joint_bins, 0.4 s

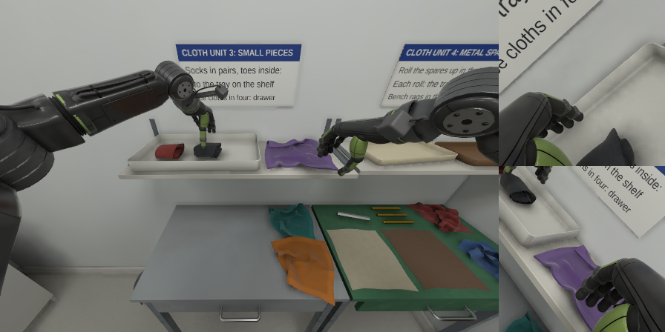R joints 103 64 -66 118 85 -74 33, 463 -203 1255, 24 11 -96, 87 41 27, 51, tips 15 14 124, 21 79 125, 4 80 125, -13 81 121, -28 83 110. L joints 117 26 -100 67 85 -66 39, 658 142 1240, 11 -1 -99, -99 8 -11, 92, tips 15 7 124, 21 -100 126, 4 -100 125, -13 -100 122, -28 -97 106. Torso joints 470. Base. Head 0 32. Camera 114 -1 1461, 85 0 -53, 0 -100 0

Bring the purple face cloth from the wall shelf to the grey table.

128 128 128 128 128 128 128 135 128 128 128 128 128 128 128 128 128 128 128 128 128 128 128 135 132 130 146 121 126 143 243 128 128 128 128 128 128 128 128 128 128 128 128 128 128 128 128 128 128 128 128 128
